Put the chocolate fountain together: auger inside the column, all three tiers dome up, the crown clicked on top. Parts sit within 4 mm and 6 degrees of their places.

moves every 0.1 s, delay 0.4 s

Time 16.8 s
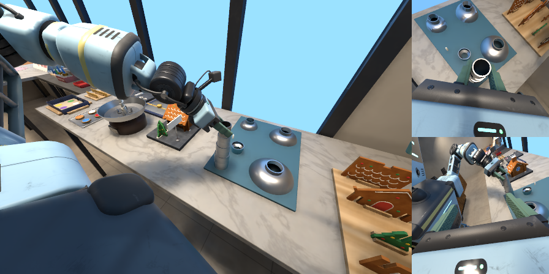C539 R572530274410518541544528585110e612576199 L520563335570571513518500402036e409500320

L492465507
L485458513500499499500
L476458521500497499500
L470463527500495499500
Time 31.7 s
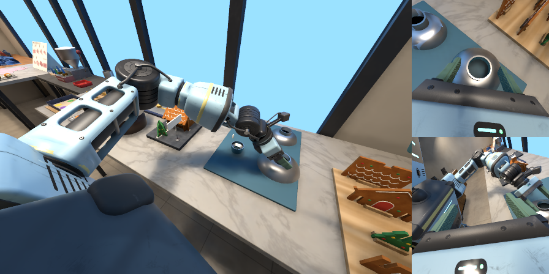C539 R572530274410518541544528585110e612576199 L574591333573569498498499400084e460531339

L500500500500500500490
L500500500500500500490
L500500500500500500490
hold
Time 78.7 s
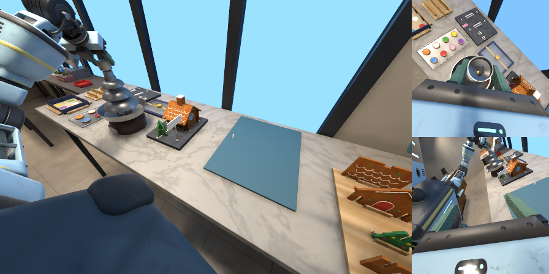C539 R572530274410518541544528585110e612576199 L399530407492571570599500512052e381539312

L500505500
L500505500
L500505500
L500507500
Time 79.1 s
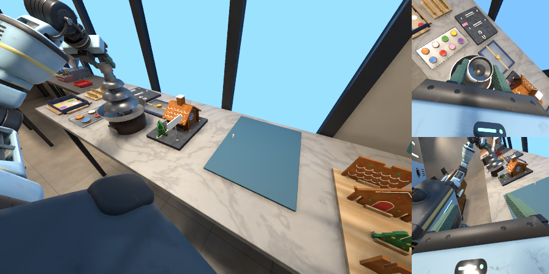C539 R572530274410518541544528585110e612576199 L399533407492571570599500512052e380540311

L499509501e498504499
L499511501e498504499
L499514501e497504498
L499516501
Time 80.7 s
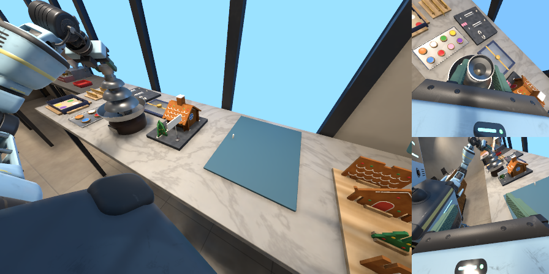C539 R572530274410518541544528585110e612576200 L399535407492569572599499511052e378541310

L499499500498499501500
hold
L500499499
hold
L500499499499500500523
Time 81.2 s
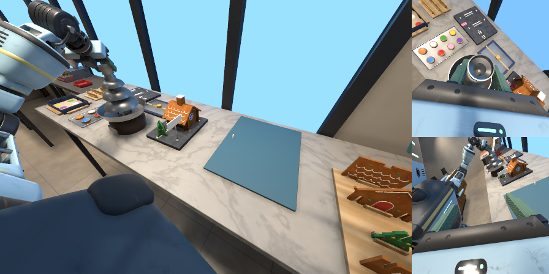C539 R572530274410518541544528585110e612576199 L399535407492570571599499512052e379541310

hold
L500499499499500501518
L500493496
L501485491
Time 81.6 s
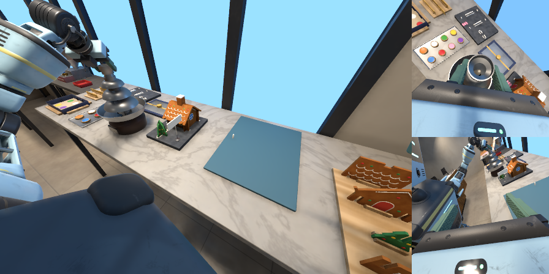C539 R572530274410518541544528585110e612576199 L399535407492570571599499512054e379541310

L503474483
L505467476
L505465471
L504467470
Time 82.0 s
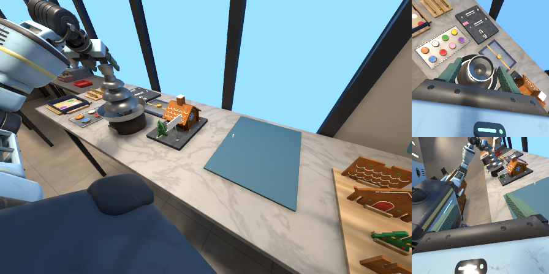C539 R572530274410518541544528585110e612576199 L399533406491571570599500512079e379540311

L503472473
L503479479
L502486486
L502491492
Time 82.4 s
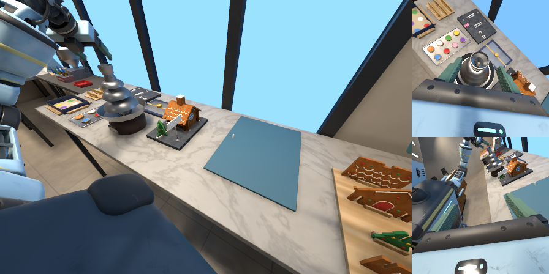C539 R572530274410518541544528585110e612576199 L401519395491571570599500512079e381539313

L501496496
hold
L499500500
hold
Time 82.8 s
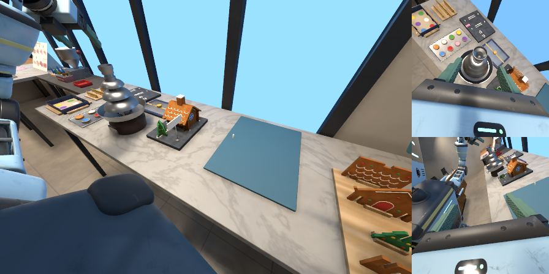C539 R572530274410518541544528585110e612576199 L402511387491571570599500512079e382537314

hold
hold
hold
hold
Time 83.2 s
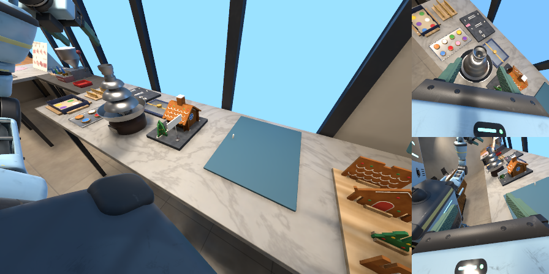C539 R572530274410518541544528585110e612576199 L402511386491571570599500512079e382537314

hold
hold
hold
hold
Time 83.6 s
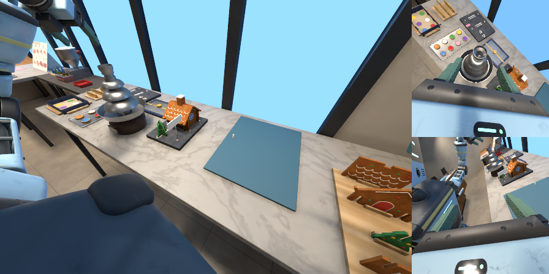C539 R572530274410518541544528585110e612576199 L402511386491571570599500512079e383537314

hold
hold
hold
hold
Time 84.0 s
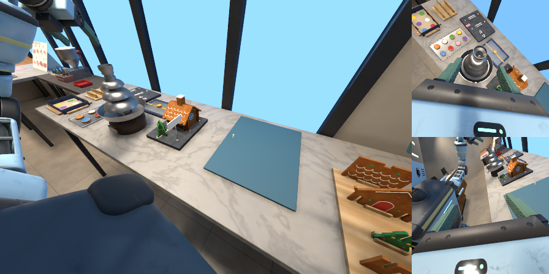C539 R572530274410518541544528585110e612576199 L402511386491571570599500512079e383537314

done
